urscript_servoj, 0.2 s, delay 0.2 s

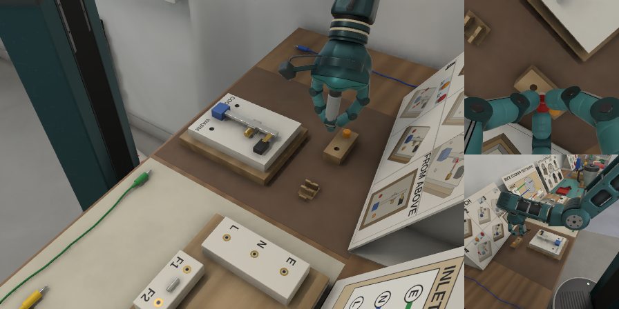R joints 20 24 73 -40 -92 -99, 472 -217 83, 0 0 -100, 25 97 0, 9, tips 0 -11 151, 11 6 151, -12 7 152. Torso joints 779. Base. Camera 373 -803 586, -10 69 -71, 99 11 -4
servoj([0.3481, 0.4174, 1.2810, -0.6938, -1.6044, -1.7220])
rq_move(240)
set_thumb([0.000, -0.011, 0.151])
set_index([0.011, 0.006, 0.151])
set_middle([-0.012, 0.007, 0.152])
set_torso([0.779])
set_base([0.000, 0.000, 0.0000])

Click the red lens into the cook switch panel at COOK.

servoj([0.3311, 0.1364, 1.7489, -0.6889, -1.6967, -1.9173])
rq_move(255)
set_thumb([0.000, 0.000, 0.146])
set_index([-0.002, -0.001, 0.143])
set_middle([0.001, 0.000, 0.144])
set_base([0.000, 0.000, -0.0004])
